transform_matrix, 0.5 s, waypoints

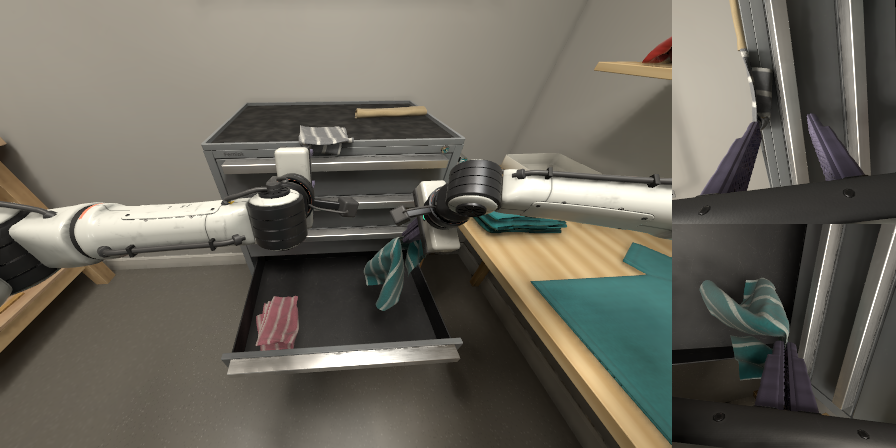R 546 -203 799, 53 0 -85, 85 1 53, 2. L 616 33 950, 97 -7 -23, -23 0 -97, 58. Base. Head -3 40. Camera 155 -4 1175, 77 -4 -64, -5 -100 0
right matrix: -0.011 0.845 0.534 0.546 1.000 0.013 0.001 -0.203 -0.006 0.534 -0.845 0.799; gripper: 0.002
left matrix: -0.069 -0.231 0.970 0.616 -0.997 -0.003 -0.071 0.033 0.020 -0.973 -0.230 0.950; gripper: 0.058
base: 0.000 0.000 0.000
head: -0.052 0.697

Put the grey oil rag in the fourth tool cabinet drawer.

right matrix: -0.011 0.845 0.534 0.546 1.000 0.012 0.002 -0.203 -0.005 0.534 -0.845 0.799; gripper: 0.003
left matrix: -0.074 -0.143 0.987 0.650 -0.997 0.002 -0.074 0.021 0.008 -0.990 -0.143 0.972
